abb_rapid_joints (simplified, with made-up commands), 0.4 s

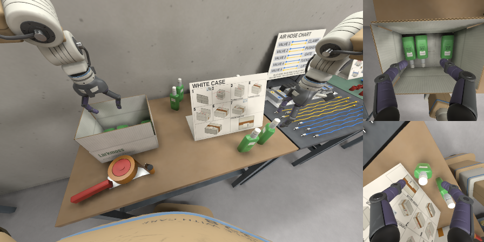R joints 119 28 -139 64 -70 37 -40, 484 -396 189, 0 0 -100, -95 31 0, 78, tips 0 -47 146, 0 47 147. L joints 129 37 -124 100 -75 18 -100, 441 333 230, 16 7 -98, 38 -92 0, 70, tips 0 44 146, 0 -43 146. Torso joints 556. Base. Head 4 48. Camera 98 6 564, 66 5 -75, 7 -100 0
T_ROB_R: MoveAbsJ [119.4,28.2,-138.8,63.9,-70.0,37.0,-40.4], v10, fine, tool0;
T_ROB_R: g_MoveTo 77.6;
T_ROB_R: Set_thumb [0.0,-47.2,145.8];
T_ROB_R: Set_index [0.0,47.1,146.6];
T_ROB_L: MoveAbsJ [129.4,37.2,-123.6,100.0,-74.7,17.9,-99.7], v10, fine, tool0;
T_ROB_L: g_MoveTo 70.3;
T_ROB_L: Set_thumb [0.0,43.9,146.2];
T_ROB_L: Set_index [0.0,-43.0,146.3];
Set_torso [556.4];
Set_base [0.0,0.0,0.0];
Set_head [4.0,48.1];

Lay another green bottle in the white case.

T_ROB_R: MoveAbsJ [111.0,31.1,-132.6,64.1,-68.3,28.9,-40.4], v150, fine, tool0;
T_ROB_R: g_MoveTo 77.9;
T_ROB_R: Set_thumb [0.0,-47.3,145.8];
T_ROB_R: Set_index [0.0,46.9,146.0];
T_ROB_L: MoveAbsJ [129.5,37.2,-123.6,100.0,-74.8,18.0,-99.7], v10, fine, tool0;
T_ROB_L: g_MoveTo 69.9;
T_ROB_L: Set_thumb [0.0,44.4,146.2];
T_ROB_L: Set_index [0.0,-43.1,146.3];
Set_torso [555.6];
Set_base [0.1,0.0,0.0];
